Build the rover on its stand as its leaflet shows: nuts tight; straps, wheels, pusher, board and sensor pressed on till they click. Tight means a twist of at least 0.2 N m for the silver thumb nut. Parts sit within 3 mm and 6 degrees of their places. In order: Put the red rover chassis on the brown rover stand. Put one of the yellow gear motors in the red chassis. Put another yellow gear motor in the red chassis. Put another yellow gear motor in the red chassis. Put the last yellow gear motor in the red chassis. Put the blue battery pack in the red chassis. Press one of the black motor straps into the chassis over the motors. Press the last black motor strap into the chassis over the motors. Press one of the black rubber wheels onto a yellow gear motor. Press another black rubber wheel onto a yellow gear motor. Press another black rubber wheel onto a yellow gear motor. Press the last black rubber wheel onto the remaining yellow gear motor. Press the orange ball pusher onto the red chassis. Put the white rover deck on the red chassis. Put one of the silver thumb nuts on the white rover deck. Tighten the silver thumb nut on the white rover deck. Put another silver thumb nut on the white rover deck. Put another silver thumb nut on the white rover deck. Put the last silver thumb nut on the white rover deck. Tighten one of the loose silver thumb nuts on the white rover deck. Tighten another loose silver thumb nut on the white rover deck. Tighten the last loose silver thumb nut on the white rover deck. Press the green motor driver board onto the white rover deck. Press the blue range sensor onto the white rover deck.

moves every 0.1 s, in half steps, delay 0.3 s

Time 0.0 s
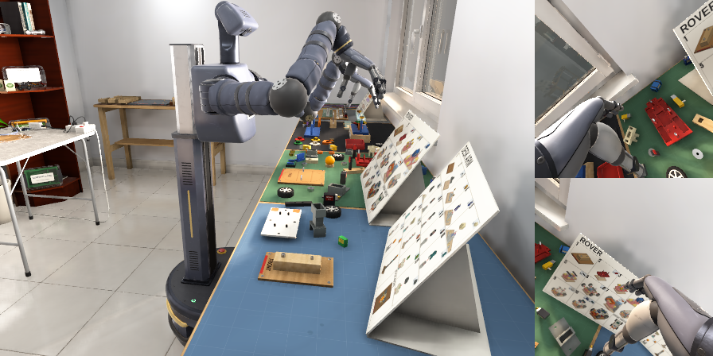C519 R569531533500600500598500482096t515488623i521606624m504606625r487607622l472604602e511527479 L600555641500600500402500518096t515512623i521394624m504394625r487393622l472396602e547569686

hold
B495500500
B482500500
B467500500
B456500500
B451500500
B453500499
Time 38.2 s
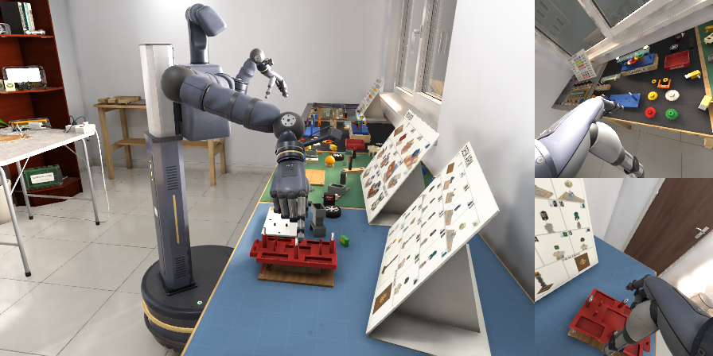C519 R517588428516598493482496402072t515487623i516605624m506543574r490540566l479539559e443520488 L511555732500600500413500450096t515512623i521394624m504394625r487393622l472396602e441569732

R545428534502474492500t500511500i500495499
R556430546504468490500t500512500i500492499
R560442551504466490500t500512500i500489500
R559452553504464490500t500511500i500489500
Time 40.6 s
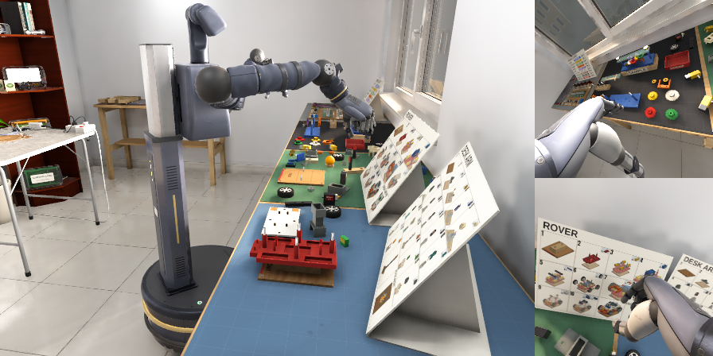C519 R568560527510595530593502463019t515523624i515570625m506544574r490540566l478539559e468521485 L511555732500600500413500450096t515512623i521394624m504394625r487393622l472396602e441569732

R509518608494484501500
R506518609494484501500
R506518609494484501500
R509518608496486500500
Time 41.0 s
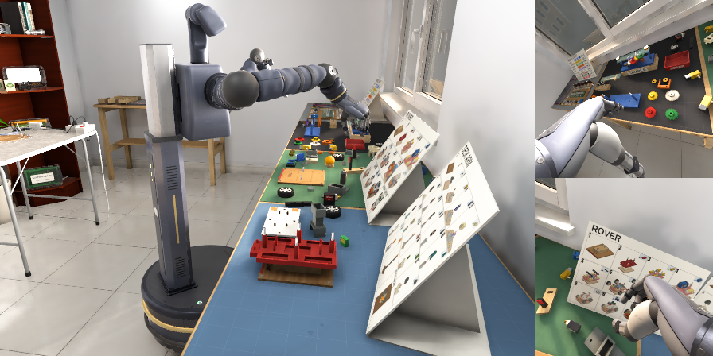C519 R571564548506596528597501474019t515523624i515570625m506544574r490540566l478539559e481523485 L511555732500600500413500450096t515512623i521394624m504394625r487393622l472396602e441569732

R507518610494486499500
R506518609493488500500
R504518608493488500500
R504518608494488499500
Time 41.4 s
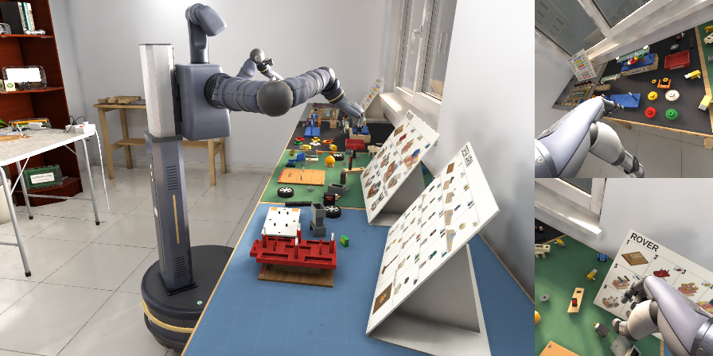C519 R572568575502597523599501487019t515523624i515570625m506544574r490540566l478539559e509532495 L511555732500600500413500450096t515512623i521394624m504394625r487393622l472396602e441569732

R506518609494488499500e585534592
R505518611494488499500
R505516611494490499500
R504518608493490500500
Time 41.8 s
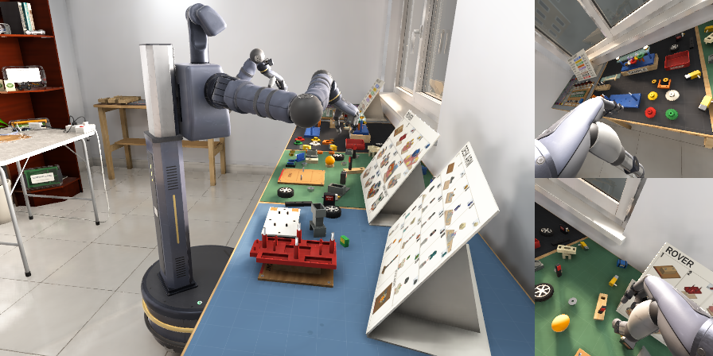C519 R573572596501598519600500495019t515523624i515570625m506544574r490540566l478539559e525540508 L511555732500600500413500450096t515512623i521394624m504394625r487393622l472396602e441569732

R504518608494490499500
R506518609494492499500
R506518609494492499500
R506518609494490499500
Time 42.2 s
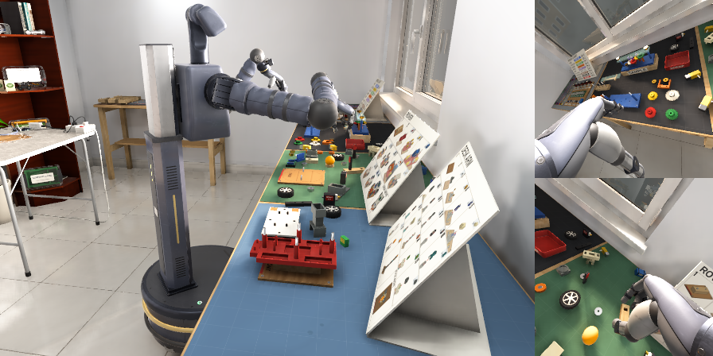C519 R574576620499599513600500503019t515523624i515570625m506544574r490540566l478539559e541546530 L511555732500600500413500450096t515512623i521394624m504394625r487393622l472396602e442569732

R506520609497490498500e513502602
R507520607497492498500e506498602
R507520607495492497500e499496605
R507522607495492497500
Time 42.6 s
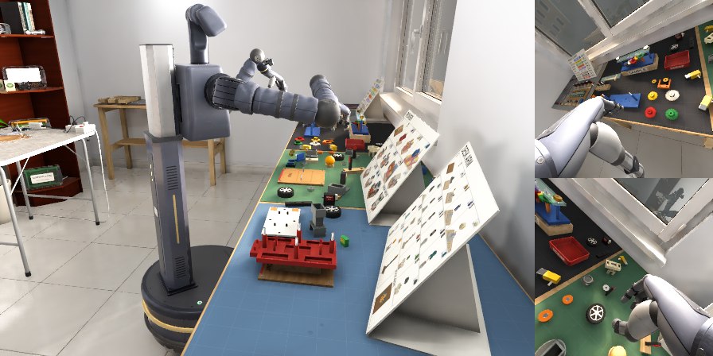C519 R576580644499600508600500510019t515523624i515570625m506544574r490540566l478539559e547549555 L511555732500600500413500450096t515512623i521394624m504394625r487393622l472396602e442569732

R510524607496492500500
R510526602496492500500
R509530600497494498500
R508540590498494496500
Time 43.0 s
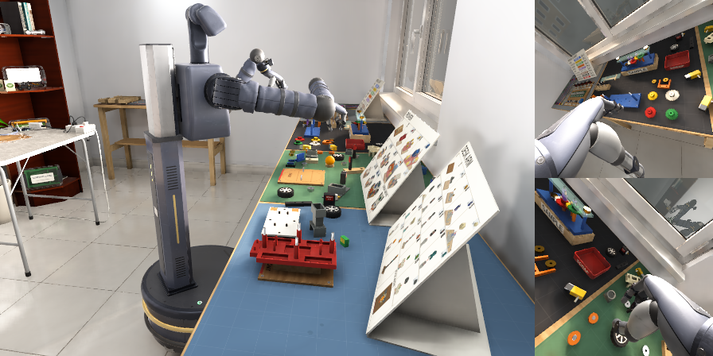C519 R577585667499600504599500516019t515523624i515570625m506544574r490540566l478539559e547549578 L511555732500600500413500450096t515512623i521394624m504394625r487393622l472396602e441569732

R510550576499494497500
R508556552
R506554525501498498500
R505540508
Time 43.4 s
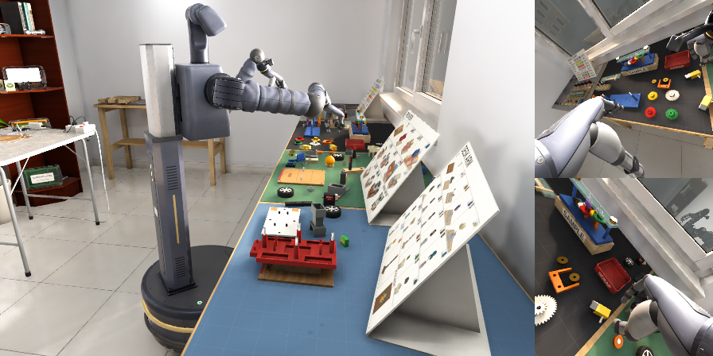C519 R579593688500600500598500521019t515523624i515570625m506544574r490540566l478539559e540549601 L511555732500600500413500450096t515512623i521394624m504394625r487393622l472396602e441569732

R502518501
hold
R501500498500500500500
hold
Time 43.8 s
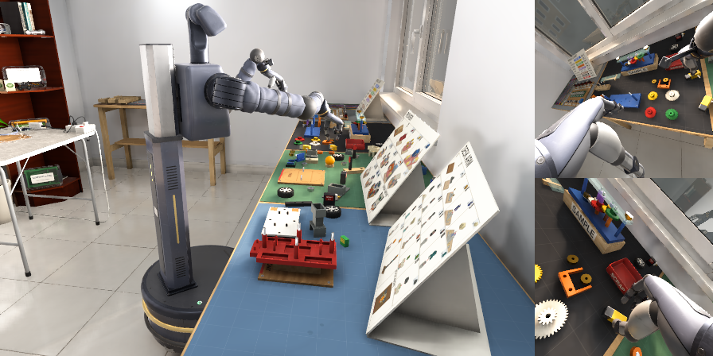C519 R580602694500600500597500522019t515523624i515570625m506544574r490540566l478539559e535553609 L511555732500600500413500450096t515512623i521394624m504394625r487393622l472396602e441569732

hold
R500500500
hold
hold
hold
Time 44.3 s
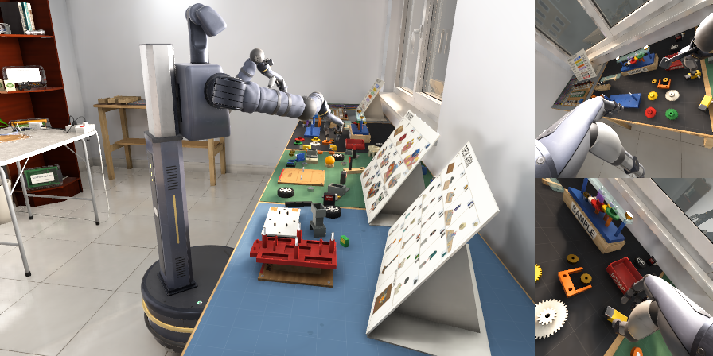C519 R580603694500600500597500522019t515523624i515570625m506544574r490540566l478539559e535553609 L511555732500600500413500450096t515512623i521394624m504394625r487393622l472396602e441569732

hold
R498500499
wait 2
R500500500
hold
R500502500
R500516500
R498530499
R499536497e497510501
R501534498
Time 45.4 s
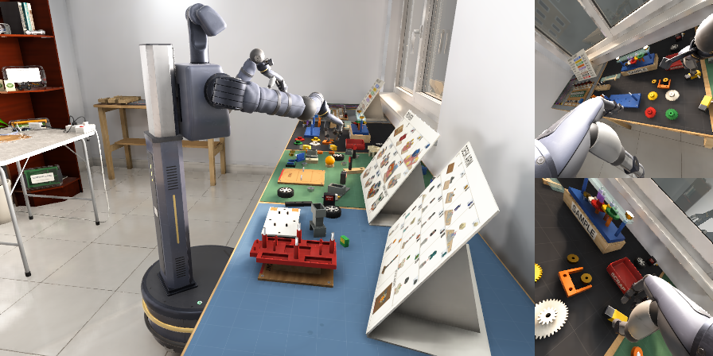C519 R580603694500600500597500522019t515523624i515570625m506544574r490540566l478539559e535553609 L511555732500600500413500450096t515512623i521394624m504394625r487393622l472396602e441569732

R501520498
hold
hold
Rt500504500i500497500
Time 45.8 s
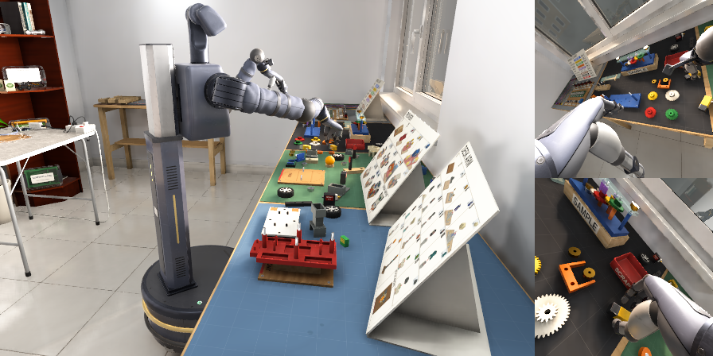C519 R580610693500600500597500522019t515523624i515570625m506544574r490540566l478539559e534556609 L511555732500600500413500450096t515512623i521394624m504394625r487393622l472396602e441569732

Rt500505500
Ri500496500
Rt500504500i500496500
Rt500503500
Rt500503500i500496500
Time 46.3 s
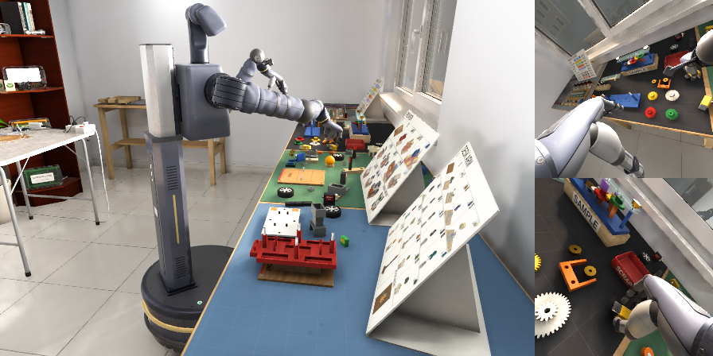C519 R580611693500600500597500522014t515527624i516568625m506544574r490540566l478539559e534556609 L511555732500600500413500450096t515512623i521394624m504394625r487393622l472396602e441569732

Rt500503500i500496500
Rt500503500i500496500
Rt499500500i500499500
Rt501512496i502488496m500500499r500500499l501500499
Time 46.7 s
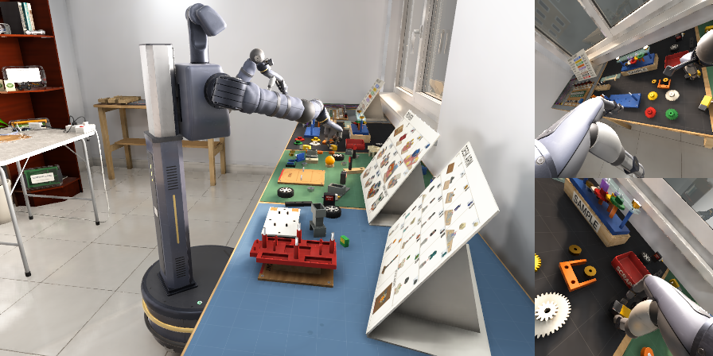C519 R580611693500600500597500522008t515531624i516564626m506544574r490540566l478539559e534556609 L511555732500600500413500450096t515512623i521394624m504394625r487393622l472396602e441569732

Rt503524491i504476490m500500497r500500497l501500497
R500498500t504532486i505469485
R500496500m500500497r500500497l501500497
R500492500i505470485m500500497r500500497l501500498
R500488500m500500497l500500498
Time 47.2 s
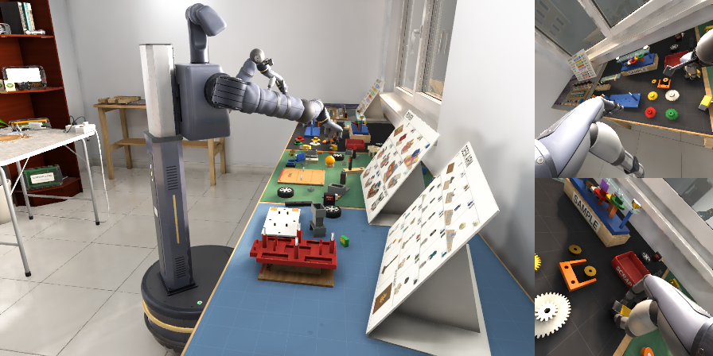C519 R580611693500600500597500522005t515533624i516562625m506544572r490540564l479539557e534556609 L511555732500600500413500450096t515512623i521394624m504394625r487393622l472396602e441569732

R500474500m500500497r500500497l500500498
R498460499
R498454499m500500497r500501497l500501498
R500458500
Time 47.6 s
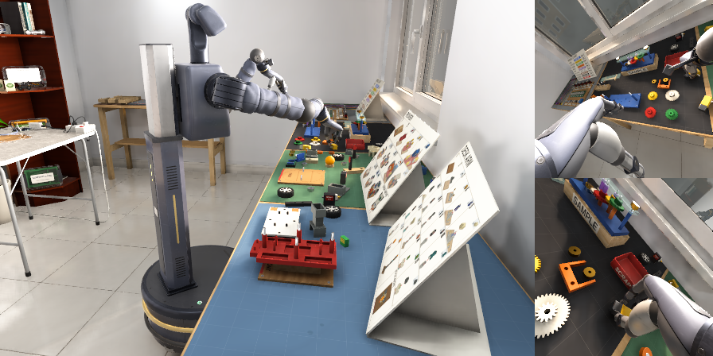C519 R580609693500600500597500522005t515533624i516561625m506544569r490540561l479539555e534555609 L511555732500600500413500450096t515512623i521394624m504394625r487393622l472396602e441569732

R500476500m500500497r500501498l500501498
hold
hold
Rm500501498r499501499l500501499
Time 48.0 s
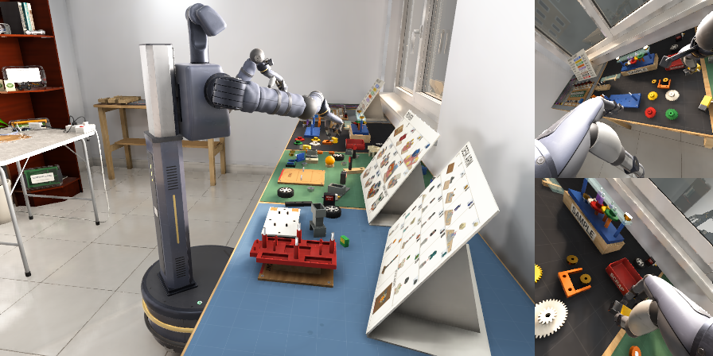C519 R580601693500600500597500523005t515533624i516561625m506544566r490541558l479540553e535552609 L511555732500600500413500450096t515512623i521394624m504394625r487393622l472396602e441569732

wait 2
R500496500t505531486r500502499 L500496500
R500484500e502480501 L500484500e500486500
R500468500e500464500 L500468500e500468500
R501454498e500456500 L498454499e500456500
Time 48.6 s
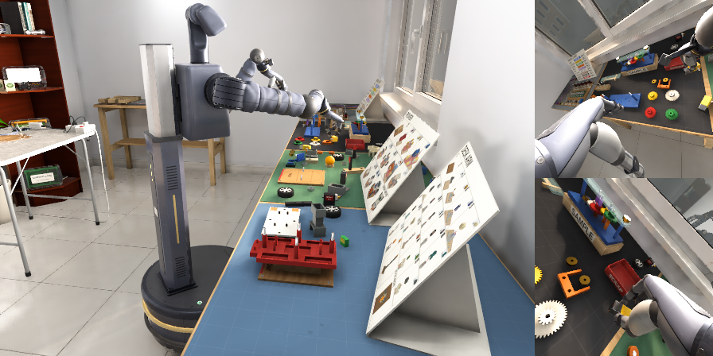C519 R580600693500600500597500522005t515533624i516561625m506545562r490542556l478541551e535551609 L511555732500600500413500450096t515512623i521394624m504394625r487393622l472396602e441569732

R498446499e500454500 L498448499e503452502
R498452499e501456498 L501452498e503456502
R500458500e500460500 L500458500e503460499
R500462500e500460500 L500462500e500462500
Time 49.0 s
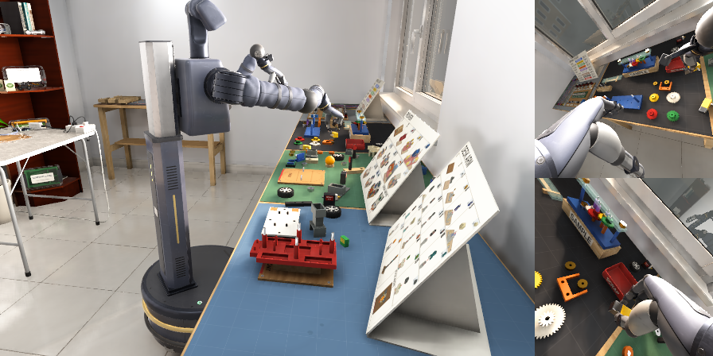C519 R580592693500600500597500522005t515533624i516561625m506545562r490543556l478541551e536542609 L511547732500600500413500450096t515512623i521394624m504394625r487393622l472396602e442560733

R500462500e500460500 L498462499e500462500
R500462500e500462500 L498462499e498462499
R500460500e500462500 L500462500e498460499
R500468500e500464500 L500468500e496464500
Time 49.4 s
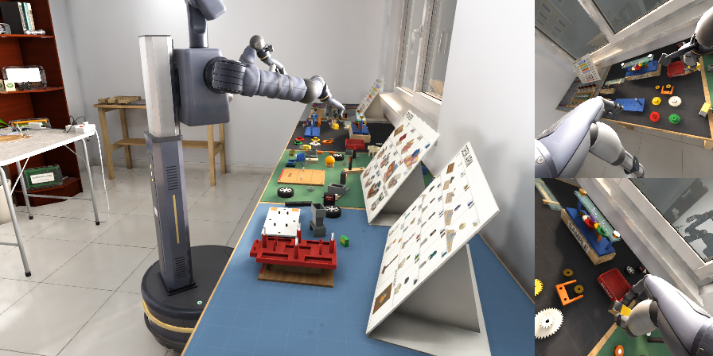C519 R580583693500600500597500522005t515533624i516561625m506545562r490543556l478541551e536535609 L511539732500600500413500450096t515512623i521394624m504394625r487393622l472396602e442553733

R500482500e498474499 L500480500e494476499
hold
hold
hold
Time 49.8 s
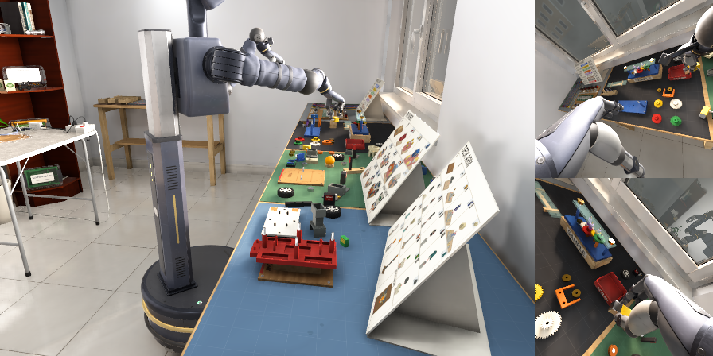C519 R580575693500600500597500523005t515533624i516561625m506545562r490543556l478541551e536527609 L511531732500600500413500450096t515512623i521394624m504394625r487393622l472396602e442545733

hold
hold
hold
hold
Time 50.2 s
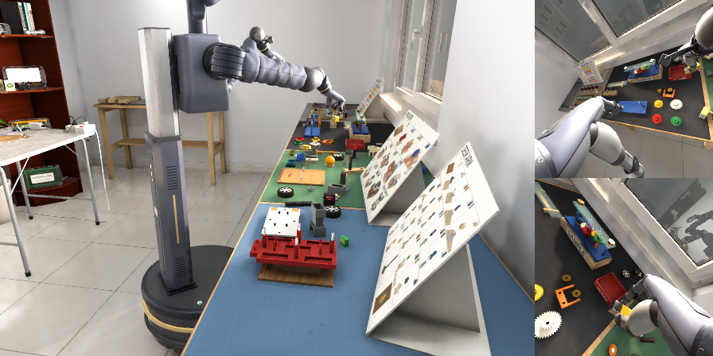C519 R580575694500600500597500523005t515533624i516561625m506545562r490543556l478541551e536526609 L511530732500600500413500450096t515512623i521394624m504394625r487393622l472396602e441544732

hold
R502490473500506500500
R503482445500512500500
R508490418500520500500
R508500399499524502500
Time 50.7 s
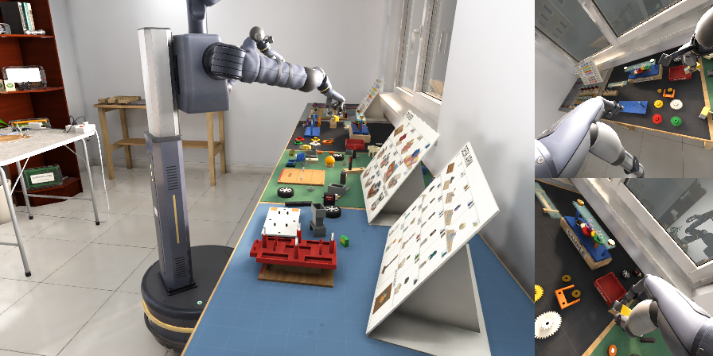C519 R580574692500600500598500521005t515533624i516561625m506545562r490543556l478541551e537526607 L511530732500600500413500450096t515512623i521394624m504394625r487393622l472396602e441544732

R509504390499526502500
R509504390500526500500e525510414
R509504393500528500500e519504415
R508506392499528502500e512506418
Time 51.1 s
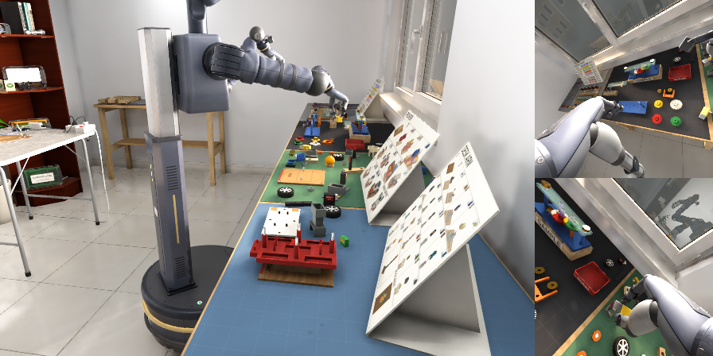C519 R582573671500600500600500504005t515533624i516561625m506545562r490543556l478541551e544529590 L511530732500600500413500450096t515512623i521394624m504394625r487393622l472396602e441544732

R509506390499526502500e508506418
R509504390499526502500e504504418
R509504390499528502500e500504420
R506504391499528502500e496502422
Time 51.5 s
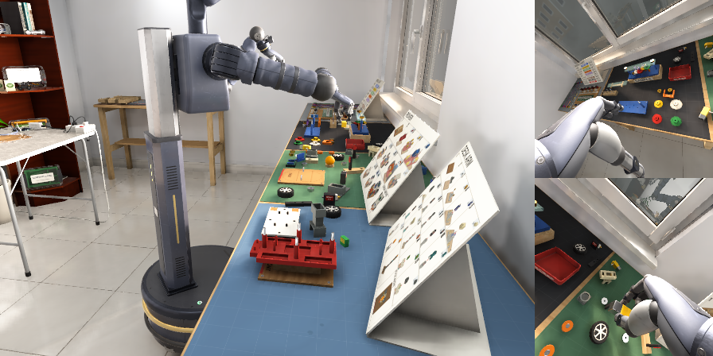C519 R584574648501600501599499484005t515533624i516561625m506545562r490543556l478541551e547530571 L511530732500600500413500450096t515512623i521394624m504394625r487393622l472396602e441543732

R503504392497526501500e492500422
R500504392497526501500e487498422
R495504394499526502500e483496421
R491504396500524500500e478494421
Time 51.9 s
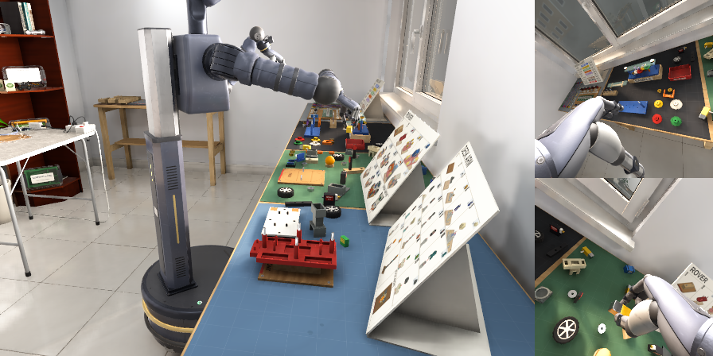C519 R585575627500600501594500466005t515533624i516561625m506545562r490543556l478541551e546531557 L511530732500600500413500450096t515512623i521394624m504394625r487393622l472396602e441544732

R488504397500524500500e476490424
R486504397499524502500
R483502401499522502500
R480502403499522502500
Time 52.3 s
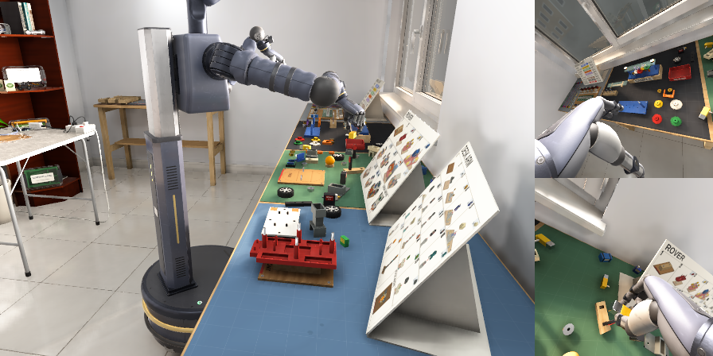C519 R584576603501600500586499449005t515533624i516561625m506545562r490543556l478541551e542530540 L511530732500600500413500450096t515512623i521394624m504394625r487393622l472396602e441543732

R477504404499522502500
R476502405498522499500
R472504408498520499500
R471504410500520500500
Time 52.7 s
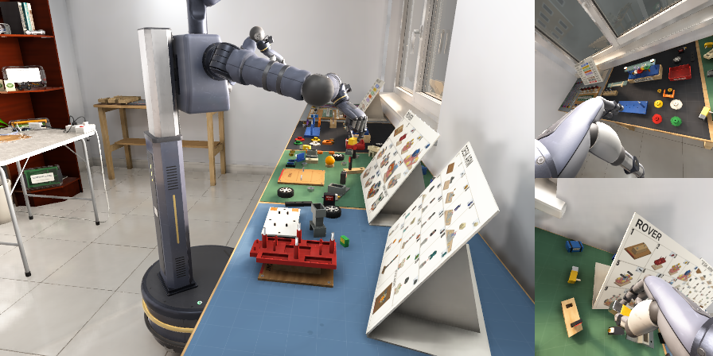C519 R579577579500600500575500433005t515533624i516561625m506545562r490543556l478541551e533526519 L511530732500600500413500450096t515512623i521394624m504394625r487393622l472396602e441544732

R470502411499520502500
R467502412499520502500
R466502414500518500500
R465502415500518500500
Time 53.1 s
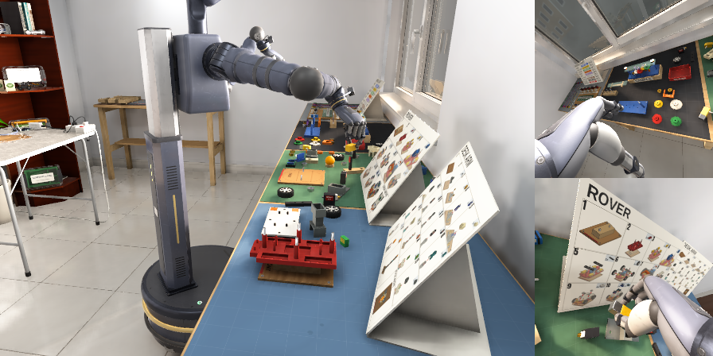C519 R573577561501600500565500424005t515533624i516561625m506545562r490543556l478541551e525521509 L511530732500600500413500450096t515512623i521394624m504394625r487393622l472396602e441544732

R464502417499518502500
R463502419499518502500
R462502420500516500500
R459502421500516500500e440452472
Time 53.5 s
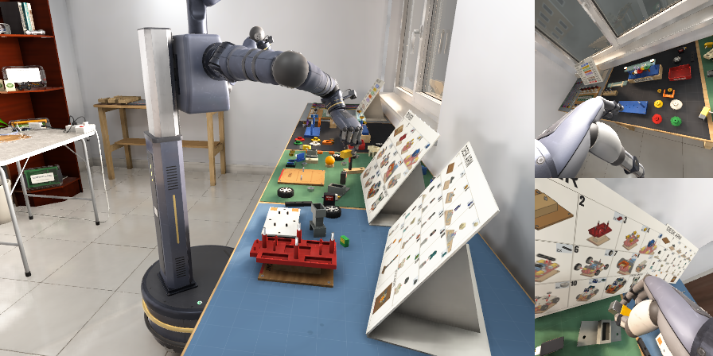C519 R566578542500600500553500415005t515533624i516561625m506545562r490543556l478541551e513511498 L511530732500600500413500450096t515512623i521394624m504394625r487393622l472396602e441544732

R459500421500516500500
R460500424500516500500
R459502426499516502500
R459502426500516500500
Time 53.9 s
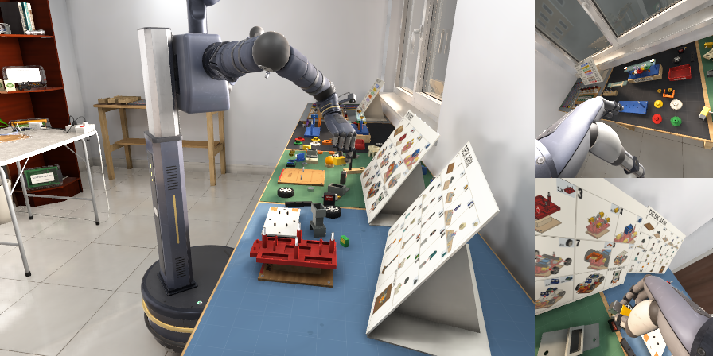C519 R557579524500600500542500409005t515533624i516561625m506545562r490543556l478541551e501500491 L511530732500600500413500450096t515512623i521394624m504394625r487393622l472396602e441543732

R459502426500514500500 L500500500
R458502427500514500500
R458502427499516502500
R457502429499516502500
